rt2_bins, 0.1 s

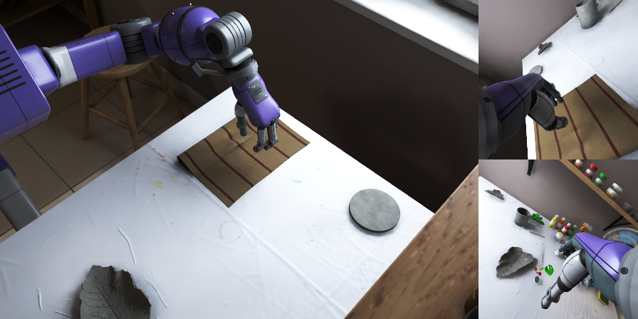R 419 34 1026, 0 0 -100, 100 0 0, 96, tips 15 -12 123, 21 106 124, 4 106 125, -13 107 122. L 394 552 812, -9 -1 -100, -99 -7 9, 32, tips 15 -23 124, 24 -70 125, 6 -71 126, -10 -40 66. Base. Camera 874 122 1552, -48 39 -78, 63 77 0

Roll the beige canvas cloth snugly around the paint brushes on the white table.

0 128 128 128 128 128 128 0 128 128 128 128 128 128 128 128 128 128 128 128 131 128 126 129 126 128 169 128 128 128 128 128 128 128 128 128 128 128 128 128 128 128
